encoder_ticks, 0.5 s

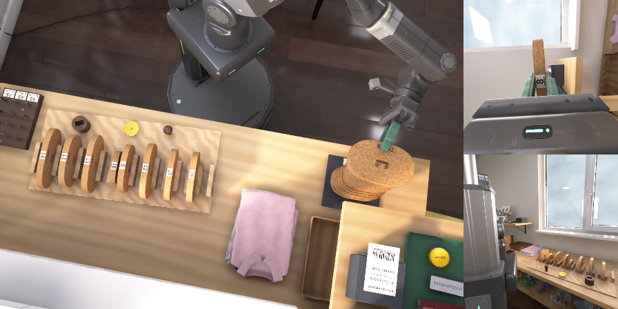R joints -22 44 66 90 -88 17, 673 3 485, 40 -92 -1, -5 -1 -100, 20. Torso joints 533. Base. Camera 623 -439 1478, -16 14 -98, 62 78 1
1802,2547,2796,3071,1045,2242,20,533,0,0,2048

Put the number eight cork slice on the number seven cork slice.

1746,2617,2708,3075,1030,2256,0,533,0,0,2048
